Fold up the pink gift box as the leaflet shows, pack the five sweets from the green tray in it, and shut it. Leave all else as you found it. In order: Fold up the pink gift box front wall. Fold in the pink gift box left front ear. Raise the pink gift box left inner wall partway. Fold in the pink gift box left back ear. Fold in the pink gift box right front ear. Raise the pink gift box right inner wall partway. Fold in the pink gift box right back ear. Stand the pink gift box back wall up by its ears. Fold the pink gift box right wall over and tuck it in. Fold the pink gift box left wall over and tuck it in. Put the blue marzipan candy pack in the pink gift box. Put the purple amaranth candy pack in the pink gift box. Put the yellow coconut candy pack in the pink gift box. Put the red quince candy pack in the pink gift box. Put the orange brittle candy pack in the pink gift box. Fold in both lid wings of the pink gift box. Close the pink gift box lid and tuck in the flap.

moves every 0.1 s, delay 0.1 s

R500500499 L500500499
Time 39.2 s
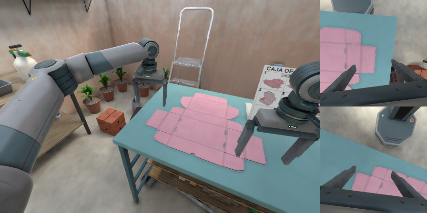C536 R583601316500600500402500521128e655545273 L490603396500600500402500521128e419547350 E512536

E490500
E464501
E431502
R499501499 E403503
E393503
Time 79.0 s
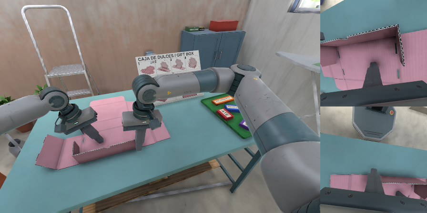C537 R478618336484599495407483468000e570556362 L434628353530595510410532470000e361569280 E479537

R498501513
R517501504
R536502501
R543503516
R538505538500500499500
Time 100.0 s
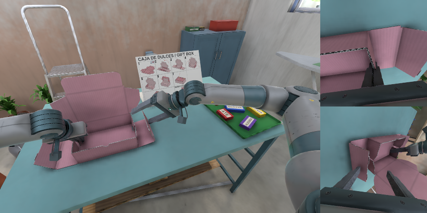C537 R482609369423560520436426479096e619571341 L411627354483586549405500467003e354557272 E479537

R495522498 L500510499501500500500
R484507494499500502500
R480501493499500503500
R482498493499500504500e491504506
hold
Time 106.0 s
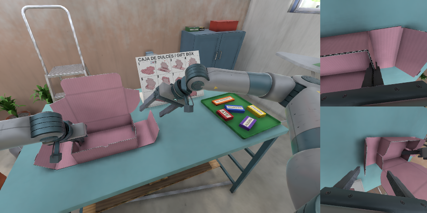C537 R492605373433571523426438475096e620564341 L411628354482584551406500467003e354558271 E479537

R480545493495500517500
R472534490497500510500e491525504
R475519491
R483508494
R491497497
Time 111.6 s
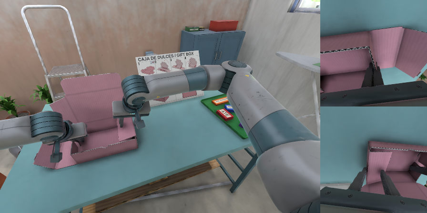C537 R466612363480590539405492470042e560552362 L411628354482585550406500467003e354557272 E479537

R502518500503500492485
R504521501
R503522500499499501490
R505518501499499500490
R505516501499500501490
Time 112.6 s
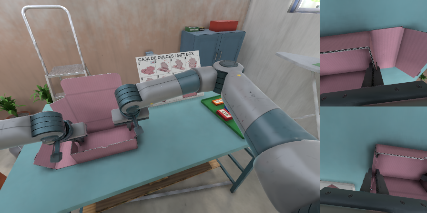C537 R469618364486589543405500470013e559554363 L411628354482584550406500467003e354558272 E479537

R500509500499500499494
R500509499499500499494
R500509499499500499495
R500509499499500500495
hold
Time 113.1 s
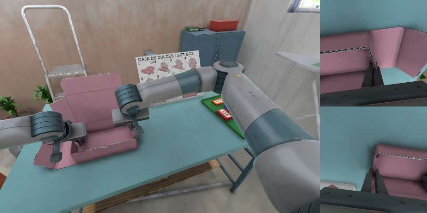C537 R470619364487589543405500470009e559554363 L411628354482584550406500467003e354557272 E479537

hold
hold
R499508499
hold
hold
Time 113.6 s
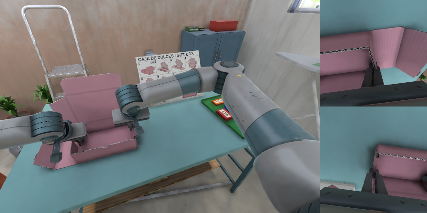C537 R470619364486589543405500470008e559554363 L411628354482584550406500467003e354557272 E479537

hold
hold
hold
hold
L501506499
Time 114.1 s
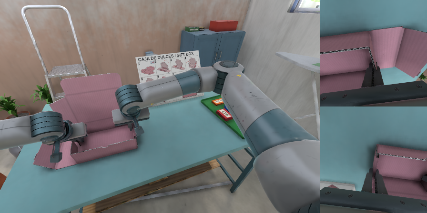C537 R470619364487589543405500470008e559554363 L411628354482584550406500467003e354557272 E479537

L501502499499501500528
L501501499
hold
hold
L501499499
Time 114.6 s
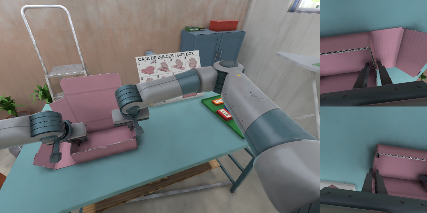C537 R470619364487589543405500470008e559554362 L411627353482585550405500467030e354557271 E479537

L503485491
L506469482
L508456474e496471491
L512455474499500499500
L523460486497502493500
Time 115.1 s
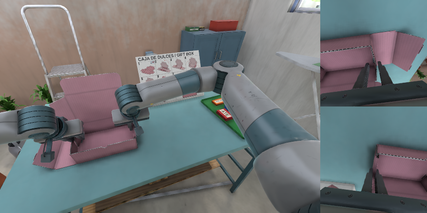C537 R470618364487589543405500470008e559553362 L414614346483585550405500468031e353549269 E479537

L536468501494503486500
L549479518491505478500
L558487531489506474470
L562491538489507471500e520512530
L563492540489507470500e523517533
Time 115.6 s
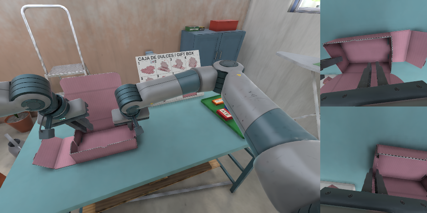C537 R470618364487589543405500470008e559553362 L434605353512591539407524472000e358547276 E479537

L563492540489506471500e527521535
L562495538490506472500e529525535
L558500532493504479500e530525534
L551505524497502487500e529519530
L540511516e524512523
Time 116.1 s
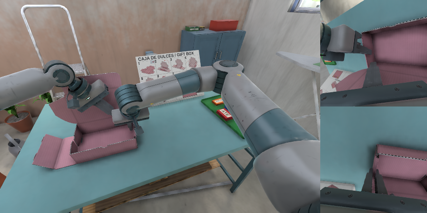C537 R470619364487589543405500470008e559554362 L459603368546585524418551474000e370556290 E479537

L529515510
L516515506
L508515502
L502511500
hold
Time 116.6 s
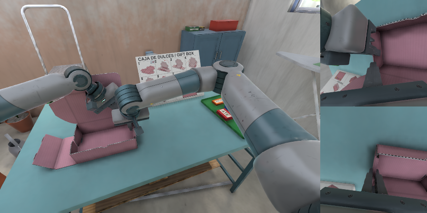C537 R470618364487589543405500470008e559553362 L467609371547585525419553474000e375559295 E479537

L500503499
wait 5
L499501500
hold
hold
hold
R500510499 L500504500
R500512499 L500508500500501500500
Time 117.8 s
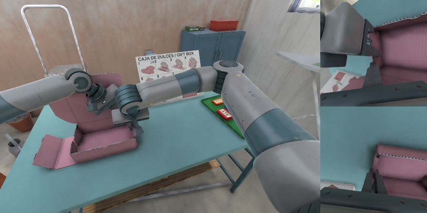C537 R470618364487589543405500470008e559553362 L467609371547585525419553474000e375560295 E479537

R500515499 L500511500
R500518499 L500514499
R500521499 L500517499
R500524499 L500520499
R500525499 L500522500
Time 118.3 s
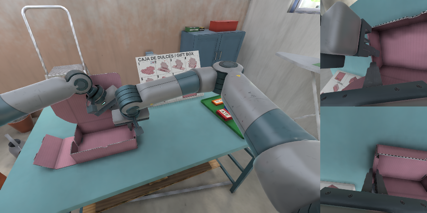C537 R470619365487589543405500470009e559555363 L466610372548584526420554475000e374562295 E479537

R499523499498500500495 L501521500
R500519500498500500495
R499517500498500500495 L501520500
hold
hold
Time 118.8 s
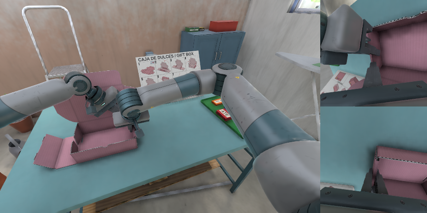C537 R470622365487589543405500469009e559556363 L466611372549583525420555475000e374563295 E479537

L502518500
hold
hold
hold
R500511500 L502505500
R500509500500500500500 L500491500498499502500
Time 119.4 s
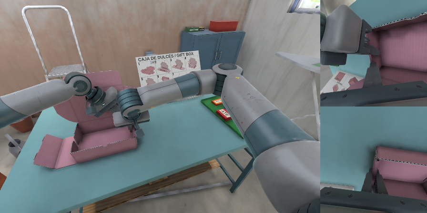C537 R470622365486589543405500469009e559556363 L466611372549584525420554475000e374562295 E479537

R500508500 L492480498
L481469494500499501500e488479491
L462470487e476480478
L448475482501499501540
L438481477502499504540
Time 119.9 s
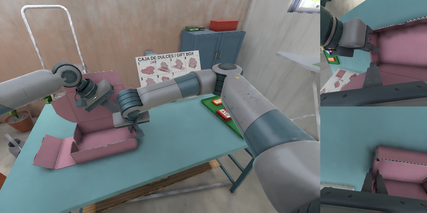C537 R470622364486589543405500469009e559556362 L455602368547585525419553473000e368556288 E479537

L435484474504498507540
L434488470506497511540
L433491467507495514540e465484449
L433492466508494517527e468483448
L433493466509494517500e471485446
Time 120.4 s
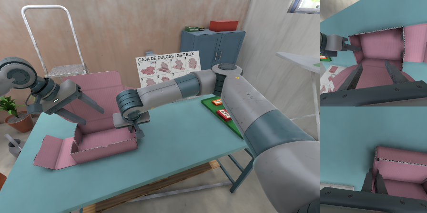C537 R470622364486589543405500469009e559556362 L427596355531588535413542473096e352550267 E479537

L433493466509494516500e472490442
L434497467509494512500e473497437
L437505469510495501500
L441514474511496489500
L448525478511498477500
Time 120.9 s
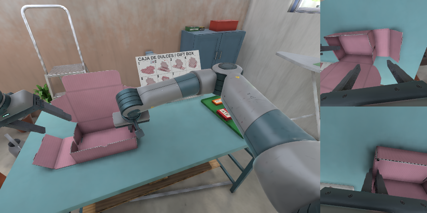C537 R470621364486589543405500469009e559555362 L399595342520584550412538472096e340551238 E479537

L457533483511499470500
L476544492511499470500
L496551500509498474500
L516547506506499483500
R500508500 L526535509503499491500e501515507
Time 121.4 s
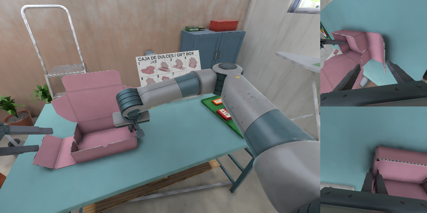C537 R470622364487589543405500469009e559555363 L391612339548563561434572478096e338566216 E479537

L525519508
L518508505501500499500
L511496503
L508487502
L511475503500500500500
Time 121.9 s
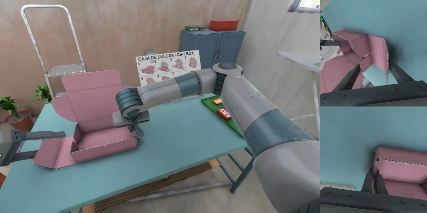C537 R470621364487589543405501469009e559555363 L398615341550560562436574479097e338567219 E479537

L515468505
L522466507500500501500
L528468509499500502500
L533474510499500503500
L534480511499500504500
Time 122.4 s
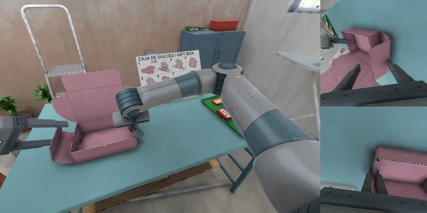C537 R470621364487589543405501469009e559555363 L407602344548562562434572478097e338563226 E479537

L529489509499500504500e503490526
L518495505
L497503499500500499500
L478510492501500497500
L465521488501500496500
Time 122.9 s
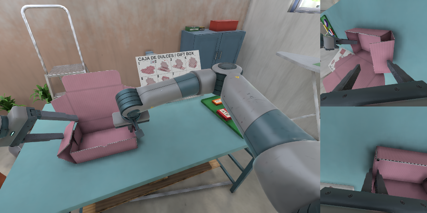C537 R470621364487589543405501469009e559555362 L411600345546564561433570478096e338561230 E479537

L461531487501500496500
L465540488501500496500
L471544491501500497500
L485535495501500498500
L496521498
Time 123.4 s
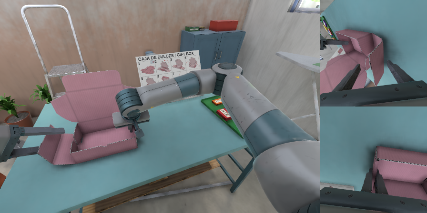C537 R470621364487589543405501469009e559555363 L397615341550560562436574479096e338567219 E479537

L503509500
hold
hold
hold
hold
L507497502501500497500
